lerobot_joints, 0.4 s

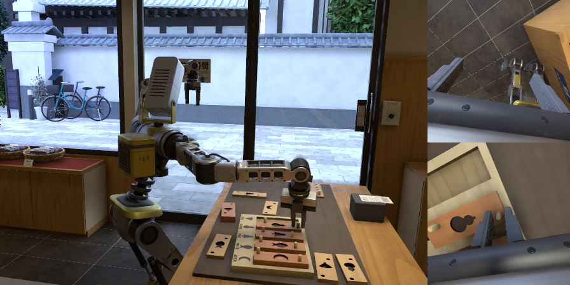R joints 96 108 -91 69 -77 90 -77, 231 -674 905, 23 18 -96, 60 -80 0, 20. L joints -26 142 40 59 130 -113 7, 432 377 1220, 0 0 -100, 0 -100 0, 110. Torso joints 341. Base. Camera -669 -1504 1403, 55 82 -19, 83 -55 2
{"right_j1.pos": 95.7, "right_j2.pos": 108.5, "right_j3.pos": -90.8, "right_j4.pos": 68.6, "right_j5.pos": -76.7, "right_j6.pos": 89.8, "right_j7.pos": -76.6, "right_grip.pos": 18, "left_j1.pos": -26.2, "left_j2.pos": 142.2, "left_j3.pos": 40.2, "left_j4.pos": 58.6, "left_j5.pos": 130.2, "left_j6.pos": -112.6, "left_j7.pos": 7.2, "left_grip.pos": 100, "t1.pos": 341.0, "forward.pos": 0.0, "left.pos": 0.0, "turn_left.pos": 0.0}

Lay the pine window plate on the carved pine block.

{"right_j1.pos": 94.8, "right_j2.pos": 109.6, "right_j3.pos": -85.9, "right_j4.pos": 73.4, "right_j5.pos": -78.3, "right_j6.pos": 92.3, "right_j7.pos": -70.0, "right_grip.pos": 18, "left_j1.pos": -26.2, "left_j2.pos": 142.2, "left_j3.pos": 40.2, "left_j4.pos": 58.6, "left_j5.pos": 130.2, "left_j6.pos": -112.6, "left_j7.pos": 7.2, "left_grip.pos": 100, "t1.pos": 341.0, "forward.pos": -0.3, "left.pos": 0.0, "turn_left.pos": 0.0}
